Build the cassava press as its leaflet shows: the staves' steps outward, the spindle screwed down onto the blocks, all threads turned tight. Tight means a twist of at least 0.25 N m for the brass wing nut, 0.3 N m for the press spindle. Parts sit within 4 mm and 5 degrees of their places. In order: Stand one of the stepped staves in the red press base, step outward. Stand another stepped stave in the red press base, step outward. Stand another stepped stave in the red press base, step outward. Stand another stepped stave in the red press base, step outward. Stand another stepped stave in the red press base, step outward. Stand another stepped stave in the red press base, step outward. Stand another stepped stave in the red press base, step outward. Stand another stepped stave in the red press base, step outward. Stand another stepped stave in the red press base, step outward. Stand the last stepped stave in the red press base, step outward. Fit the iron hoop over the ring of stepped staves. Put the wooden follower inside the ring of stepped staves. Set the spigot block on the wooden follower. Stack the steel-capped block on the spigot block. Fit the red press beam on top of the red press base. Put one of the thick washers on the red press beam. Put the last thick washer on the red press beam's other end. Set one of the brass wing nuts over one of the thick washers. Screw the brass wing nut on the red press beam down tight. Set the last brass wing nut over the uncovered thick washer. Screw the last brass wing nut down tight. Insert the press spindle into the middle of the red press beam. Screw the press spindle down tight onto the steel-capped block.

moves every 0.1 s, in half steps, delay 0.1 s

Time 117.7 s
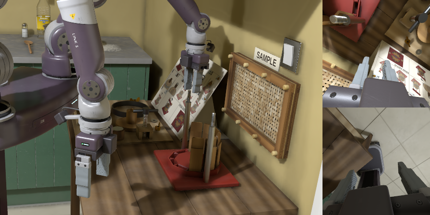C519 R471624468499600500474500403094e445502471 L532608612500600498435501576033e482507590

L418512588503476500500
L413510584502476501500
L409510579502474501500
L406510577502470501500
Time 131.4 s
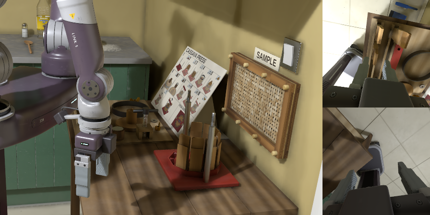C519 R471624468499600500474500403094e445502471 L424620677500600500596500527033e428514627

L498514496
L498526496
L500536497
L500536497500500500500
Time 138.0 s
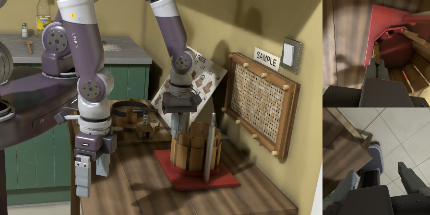C519 R471624467499600500474500403094e445502471 L521628554500600500596500528007e485510559

L497506500
L497502500
hold
hold
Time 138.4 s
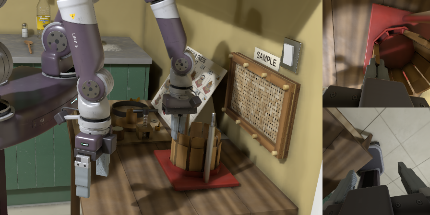C519 R471624467499600500474500403094e445502471 L521629554500600500596500528007e486511559

L500498500
hold
hold
L497498500
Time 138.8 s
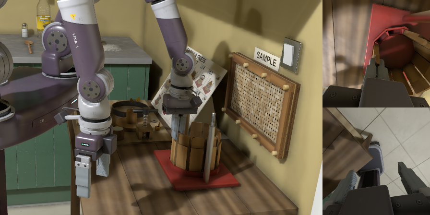C519 R471624467499600500474500403094e445502471 L521629554500600500596500528007e486511559

L497498500498500499523
hold
hold
hold
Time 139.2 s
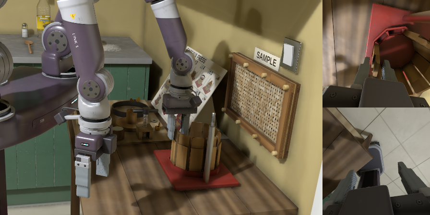C519 R471624467499600500474500403094e445502471 L521629554500600499596500528030e486511560

L497494500
L497482500502500501500
L497470500
L496462505
L495464516500498500503
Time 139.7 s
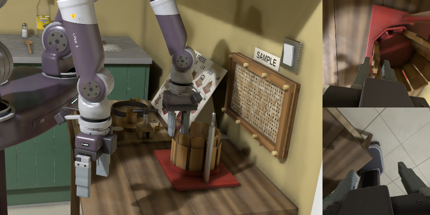C519 R471624467499600500474500403094e445502471 L521625554500600500596500528030e484509560

L487478540
L480492565
L474498586
L472500597500502500500
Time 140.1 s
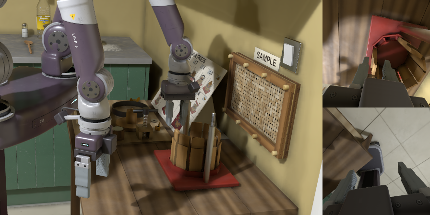C519 R471624467499600500474500403094e445502471 L519620562500600499596500529033e480504565

L473498598502506501500
L475498599503510500500
L472500602503510500500
L467498606502508501500
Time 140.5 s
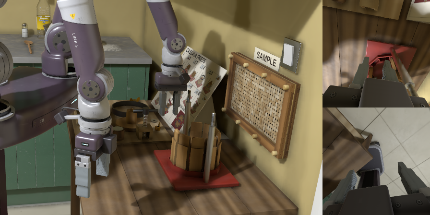C519 R471624467499600500474500403094e445502471 L514620584500600499597500525033e477503577

L462498612
L455498614503496500500
L446498610503490500500
L437498605504488501500
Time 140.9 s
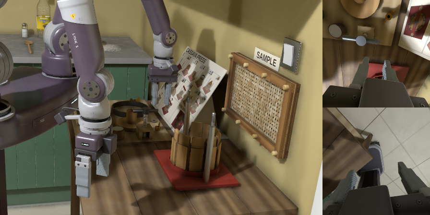C519 R471624468499600500474500403094e445502471 L507620608500600498597500523033e473504590

L431498601503486502500
L423498595502486501500
L416498590502488501500
L412498586503492502500
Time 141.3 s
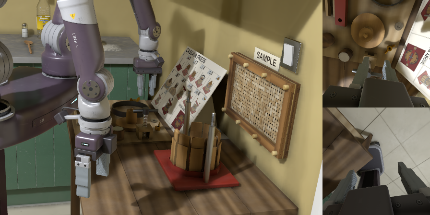C519 R471624468499600500474500403094e445502471 L492620631501600498595500532033e465505602

L408498584503494502500
L407498580
L405498578
L403498574
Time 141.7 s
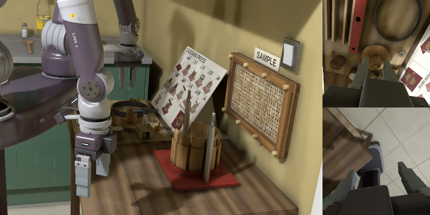C519 R471624468499600500474500403094e445502471 L473620650501600499593500537033e455506612

L401498573503502502500
L400498572503504502500
L401498570502504501500
L401498570502504501500
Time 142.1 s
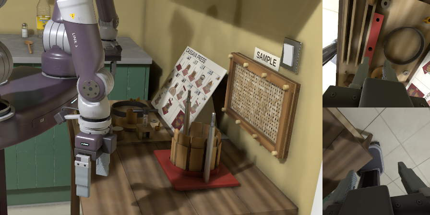C519 R471624468499600500474500403094e445502471 L452620667501600499594499535033e443510621

L400498572502504501500
L403498567500506503500
L415498558502508504500
L434500547503508502500
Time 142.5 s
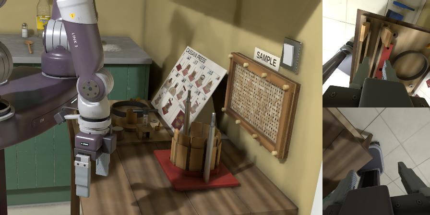C519 R471624468499600500474500403094e445502471 L431619683501600498595499532033e432517630

L455500533
L473498519502504501500
L490498507
hold
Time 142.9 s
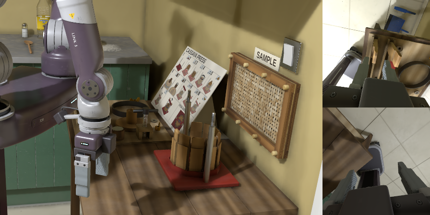C519 R470624468499600500474500403094e445502471 L420620691501600499596500527033e426522634

hold
hold
hold
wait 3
L499508494500498500500
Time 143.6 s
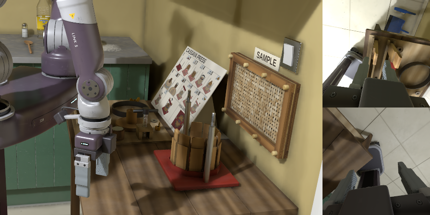C519 R471624468499600500474500403094e445502471 L420620691500600500596500527033e426522634

L499520494
L498532496
L500540497
L500534497
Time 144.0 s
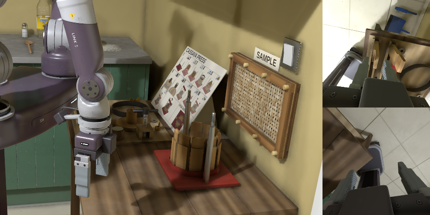C519 R471624468499600500474500403094e445502471 L420625690500600499596500528033e426525635

L500524497
L501512498
L501504498502500501467
hold
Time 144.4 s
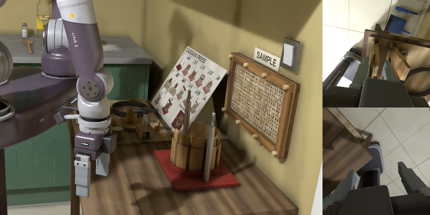C519 R471624468499600500474500403094e445502471 L420630690500600499596500528033e426529637

hold
hold
L500494497
L500482497
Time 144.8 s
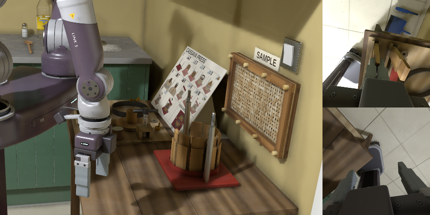C519 R471624468499600500474500403094e445502471 L420630690500600500596500528007e426529637

L500468497
L500450497
L505440494500498500500
L523450483498494499500
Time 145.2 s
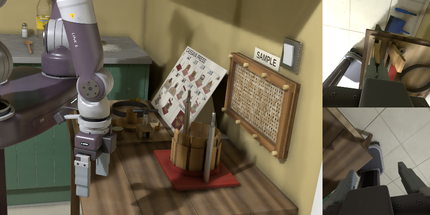C519 R471624468499600500474500403094e445502471 L420622690500600500596500528007e426524635

L544470468498490499500
L567486455500486500500
L583492447500482500500
L595496439498482499500
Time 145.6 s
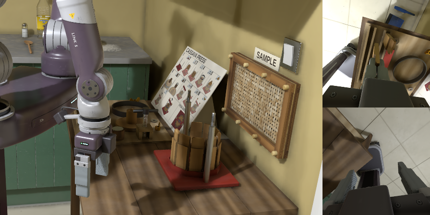C519 R471624468499600500474500403094e445502471 L431617683500600500593500537007e431516629

L601500436498484499500
L605500439500488497500
L606500437500492497500
L604500436498494499500
